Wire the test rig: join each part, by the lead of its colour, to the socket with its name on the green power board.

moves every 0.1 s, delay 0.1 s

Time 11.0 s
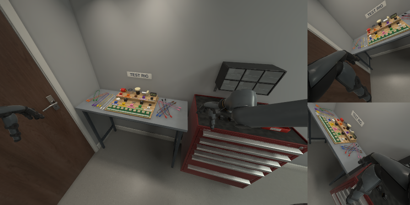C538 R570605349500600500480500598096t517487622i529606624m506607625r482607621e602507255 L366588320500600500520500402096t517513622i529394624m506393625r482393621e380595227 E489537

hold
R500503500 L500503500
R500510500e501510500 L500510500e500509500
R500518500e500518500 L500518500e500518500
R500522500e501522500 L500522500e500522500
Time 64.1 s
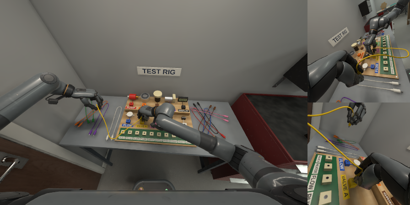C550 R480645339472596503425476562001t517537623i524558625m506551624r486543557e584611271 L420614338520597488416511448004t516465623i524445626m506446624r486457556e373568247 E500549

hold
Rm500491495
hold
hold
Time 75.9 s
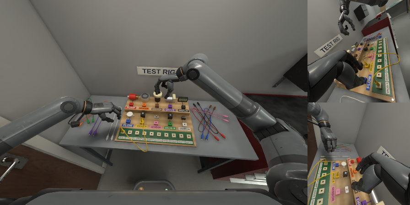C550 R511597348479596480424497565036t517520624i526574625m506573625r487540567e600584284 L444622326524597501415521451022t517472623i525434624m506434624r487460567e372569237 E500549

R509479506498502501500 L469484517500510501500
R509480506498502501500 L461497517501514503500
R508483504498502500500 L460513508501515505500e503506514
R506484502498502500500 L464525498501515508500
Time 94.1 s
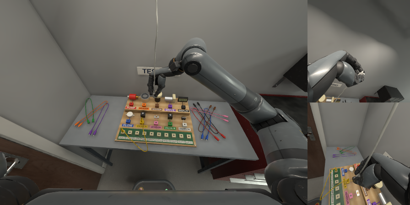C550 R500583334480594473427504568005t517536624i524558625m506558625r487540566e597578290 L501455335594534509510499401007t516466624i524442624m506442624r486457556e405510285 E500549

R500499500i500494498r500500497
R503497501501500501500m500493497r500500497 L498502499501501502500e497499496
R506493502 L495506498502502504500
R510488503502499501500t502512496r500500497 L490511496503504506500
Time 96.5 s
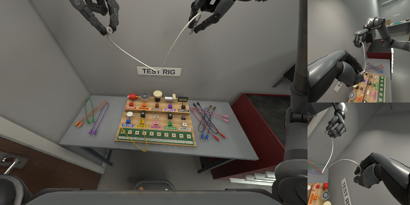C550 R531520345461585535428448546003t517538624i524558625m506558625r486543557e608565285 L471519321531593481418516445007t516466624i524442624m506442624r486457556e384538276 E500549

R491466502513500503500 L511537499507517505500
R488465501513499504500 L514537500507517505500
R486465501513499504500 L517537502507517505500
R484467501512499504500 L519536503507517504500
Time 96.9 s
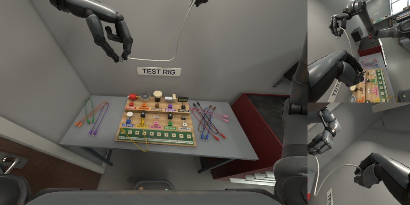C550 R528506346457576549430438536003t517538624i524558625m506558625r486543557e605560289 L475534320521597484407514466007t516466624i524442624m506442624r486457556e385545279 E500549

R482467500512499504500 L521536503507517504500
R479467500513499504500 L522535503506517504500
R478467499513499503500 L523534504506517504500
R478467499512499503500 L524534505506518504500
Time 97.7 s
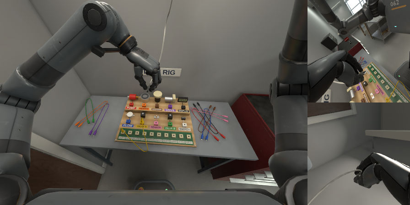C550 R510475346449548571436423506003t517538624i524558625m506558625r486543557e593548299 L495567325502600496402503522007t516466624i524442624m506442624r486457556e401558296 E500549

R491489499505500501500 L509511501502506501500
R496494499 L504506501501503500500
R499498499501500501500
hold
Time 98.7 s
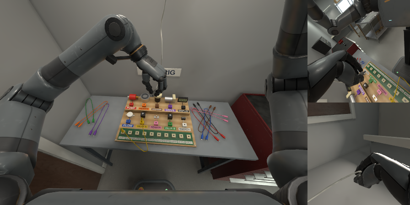C550 R506470346447541574438421500004t517538624i524558625m506558625r486543557e590546301 L499573326500600499405500533007t516466624i524442624m506442624r486457556e405560299 E500549

Lt500501500i500499500m500499500
Lt500501500i500498500m500498500
Lt500504500i501494500m500494500r500501502
Lt500510500i501489500m500489500r500501505
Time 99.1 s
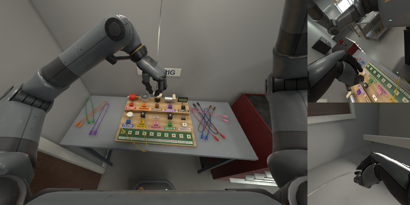C550 R506470346447541574438421500004t517538624i524558625m506558625r486543557e590546301 L499573326500600499405500532009t517467624i525441624m506442624r486457556e405560299 E500549

R500499500 Lt500512500i501487501m500486501r500501505
Lr500501505
Lm500495500r500501505
Lr500501504
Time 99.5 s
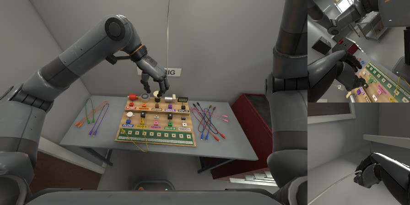C550 R506470346447541574438421500004t517538624i524558625m506558625r486543557e590546301 L499573326500600499405500532033t517478624i526428625m506428625r487458562e405560299 E500549

Lt500501500r500501503
hold
hold
hold
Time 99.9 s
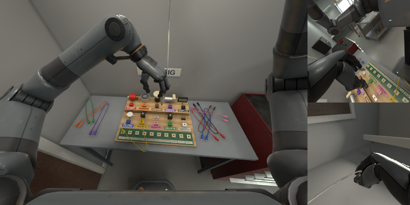C550 R506470346447541574438421500004t517538624i524558625m506558625r486543557e590546301 L499573326500600499405500533036t517479624i526427625m506427625r487460566e405560299 E500549

hold
hold
hold
hold
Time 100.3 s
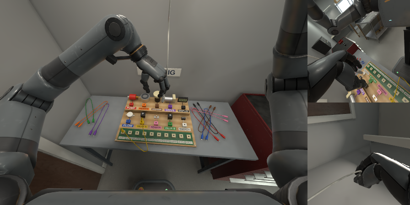C550 R506470346447541574438421500004t517538624i524558625m506558625r486543557e590546301 L499573326500600499405500533036t517480624i526427625m506427625r487460566e405560299 E500549

L497500501
L491499503
L482498506
L472497509
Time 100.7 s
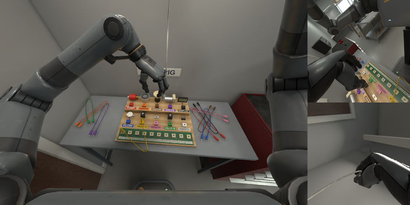C550 R506470346447541574438421500004t517538624i524558625m506558625r486543557e590546301 L497573326500600499405500533036t517480624i526427625m506427625r487460566e404560298 E500549

L464497512
L458497515500499501500
L459497517499497501500
L467498517498495500500
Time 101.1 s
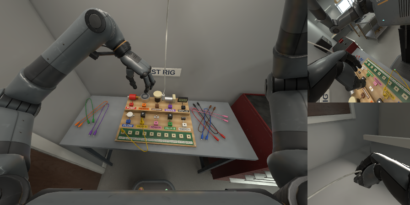C550 R506470346447541574438421500004t517538624i524558625m506558625r486543557e590546301 L482572331500600500405500532036t517480624i526427625m506427625r487460566e397560293 E500549

L479501516496491500500
L489503516495487500500
L497504516495485500500
L502505515494484499500e499496500
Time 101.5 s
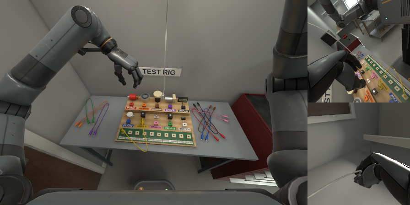C550 R506470346447541574438421500004t517538624i524558625m506558625r486543557e590546301 L472572338501600494402502519036t517480624i526427625m506427625r487460566e394560290 E500549

L504505514494483499500e499497500
L504505515494483499500
L504505515494483499500
L504506514494483499500
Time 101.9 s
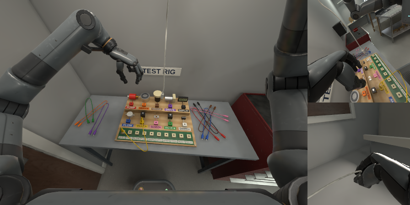C550 R506469347447541574438421500004t517538624i524558625m506558625r486543557e590545301 L473573345505599485400504494036t517480624i526427625m506427625r487460566e394558290 E500549

L504506514494483499500
L504506515494483499500
L504506515494483499500
L505506514494483499500
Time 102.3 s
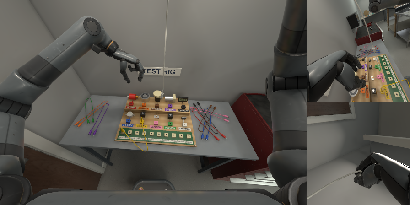C550 R506469346447541574438421500004t517538624i524558625m506558625r486543557e590545301 L475576351511597478405503468036t517480624i526427625m506427625r487460566e394559290 E500549

L508505511495484499500
L513504506496486500500
L518503500497490500500
L522502496498494499500
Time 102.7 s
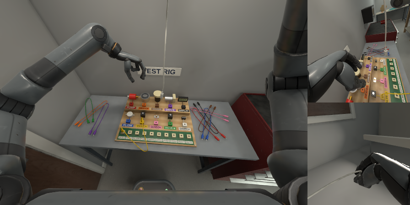C550 R506469346447541574438421500004t517538624i524558625m506558625r486543557e590545301 L479578356518595473416500446036t517480624i526427625m506427625r487460566e396559291 E500549

L521501494499496499500
L517501494
L511500495500500500500
hold
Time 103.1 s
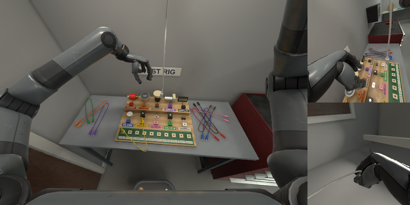C550 R506469346447541574438421500004t517538624i524558625m506558625r486543557e590545301 L488579354520594472420500440036t517480624i526427625m506427625r487460566e397560293 E500549

hold
hold
L511503487e498499498
L522507474e498500498
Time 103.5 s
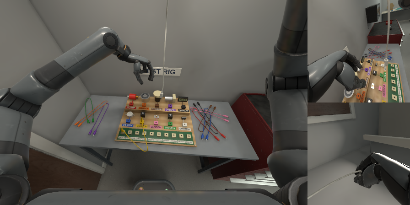C550 R506469346447541574438421500004t517538624i524558625m506558625r486543557e590545301 L489579353520594472419499441036t517480624i526427625m506427625r487460566e398560293 E500549

L526508470e498502498
L524507472
L515504482
hold
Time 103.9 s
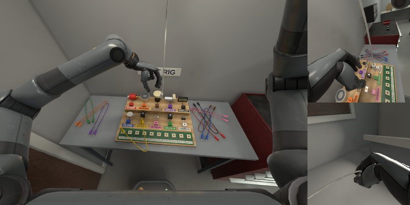C550 R506469346447541574438421500004t517538624i524558625m506558625r486543557e590546301 L499582342520594472419499441036t517480624i526427625m506427625r487460566e397561293 E500549

hold
hold
hold
hold
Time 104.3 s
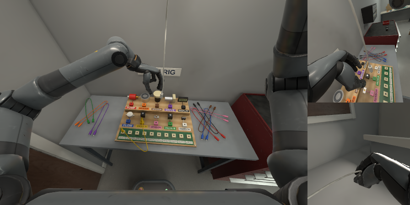C550 R506469346447541574438421500004t517538624i524558625m506558625r486543557e590546301 L500583340520594472419499441036t517480624i526427625m506427625r487460566e398561293 E500549

L507500496
L512501494500501500500
L510501495
hold
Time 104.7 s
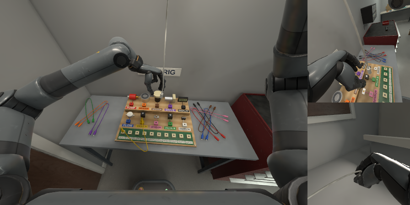C550 R506469346447541574438421500004t517538624i524558625m506558625r486543557e590546301 L503583339520594472419499441036t517480624i526427625m506427625r487460566e399562294 E500549

hold
L499499500
hold
hold
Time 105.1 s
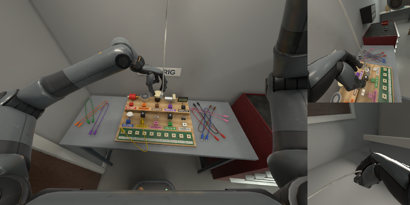C550 R506469346447541574438421500004t517538624i524558625m506558625r486543557e590546301 L504583339520594472419499442036t517480624i526427625m506427625r487460566e399562294 E500549

L506500493498500502500t500494500i499507500m500505500
Rt503515495i499491497 L511500487497501504500
L511500487498501503500i499507500m500505500
L507500491t500495500i499507499m500505500
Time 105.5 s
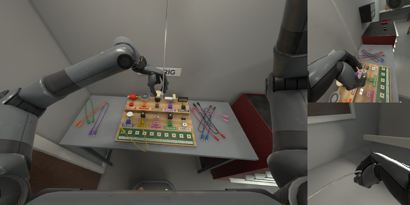C550 R506469346447541574438421500003t517538624i524558625m506558625r486543557e590546301 L506583336517594469419496442028t517476624i525432625m506430625r487460566e401561295 E500549

L503500495t500496500i499507499m500505500
Rt502512496i499493497m500493497 Lt500496500i499506500m500505500
Rt502510497i500494498m500494498 Lt500495500i500505500m500505500
Lt500495500i500505500m500505500
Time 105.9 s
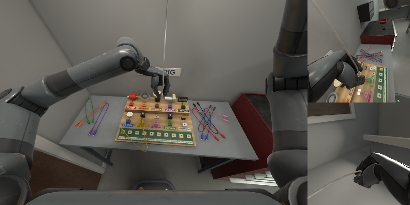C550 R506469346447541574438421500004t518537624i524558625m506558625r486543557e590546301 L508583334516594469419495442016t517471624i525440625m506436625r487460566e402561296 E500549

Lt500495500i499506500m500505500
Lt500499500i500502500m500505500
Li500500499m500505500
Lm500505500
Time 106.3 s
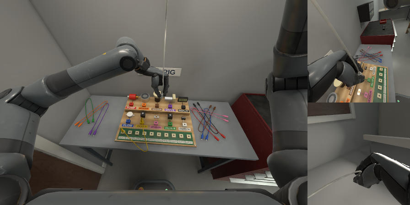C550 R506469346447541574438421500004t518537624i524558625m506557625r486543557e590546301 L508583334516594469419495442008t516468624i524443626m506442625r487460566e402561296 E500549

Lt501497499i500502499m500501499
Lt501491498i500506499m500502499
Lt501486496i499508498m500504497r500500497
Rt500511496
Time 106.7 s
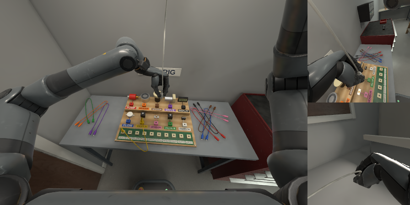C550 R506469346447541574438421500004t518537624i524558625m506557625r486543557e590546301 L508583334516594469419495442007t517467624i524443625m506445624r487460566e402561296 E500549

Rt500512496i500493497m500494497 Lt501487496i499508497r500500497
R502504499499499499500t501515494i499491496m500493496 L499500500t502484495i499510497m500506497r500500497
R506509498497499499500t501516495m500492496 L498500501499501499500m500507497r500500497
R513516496495499498500t501516494 L498500502499502498500t502484494i499510496r500500497
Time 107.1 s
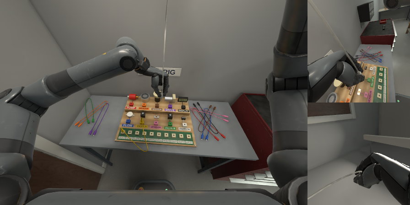C550 R506469346447541574438421500004t517537624i524557624m506557625r486543557e590546301 L508583334516594469419495442005t516465624i524444625m506445624r487460563e402561296 E500549

R518524494492498497500 L499501503r500500497
R522532492490497497500t502517494 L498502503499502498500
R526538490488496496500t502519493i499490497m500490495 L496502504499503496500
R527541490487496495500t502521492i499489496m500489495 L494502506499504495500r500499498
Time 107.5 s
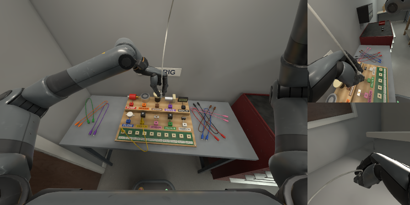C550 R512478344447550569436424505003t517537624i524557624m506557625r486543557e597552297 L507583335518593467417496444004t516465623i524444625m506446624r487460559e401562296 E500549

R526542490487496494500t503522491m500489494 L493503506499504495500
R526543491487496495500 L492505506499504495500
R526543491487496495500m500488494 L490508506500505495500t503484495r500498499
R525543492487497495500 L490509506501505494500
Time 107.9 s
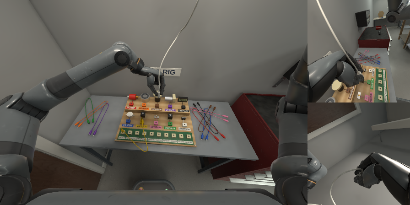C550 R523497340447565555430430515003t517538623i524557624m506557625r486543557e604563289 L504585337522591465414501449004t516465623i524444625m506446624r487459557e400566294 E500549

R524544492487497494500 L489510506501505494500
R522545493487496494500 L488511505502505495500
R521545494487497495500 L488515503503504496500
R520546495487497495500 L488517502504503497500
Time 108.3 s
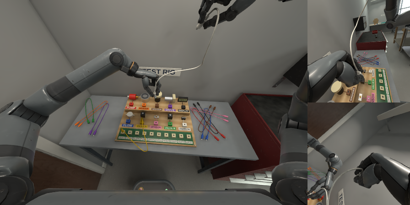C550 R536520335451579537424440525002t517538623i524557624m506557625r486543557e609573281 L499589340528589464411511457004t516465623i524444625m506446624r486457556e398570291 E500549

R519547496487497495500 L488517502505503497500
R517547497487498495500 L489518500505502498500
R516549497487499495500 L491519498506501500500
R514549498488499495500 L492519496506500501500
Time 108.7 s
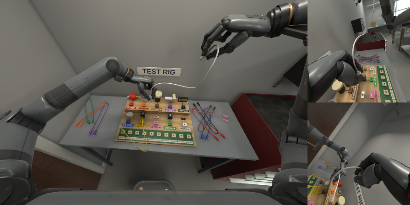C550 R544541333455587519419451532002t517538623i524557624m506557625r486543557e611583272 L494597341531590469410517461004t516465623i524444625m506446624r486457556e395575286 E500549

R512550499489500495500 L492519496506499501500
R509551500489501495500 L494518495506497502500e490500488
R508551501490502495500 L496516494504496503500e490497490
R506551501491503495500 L498515493504495504500
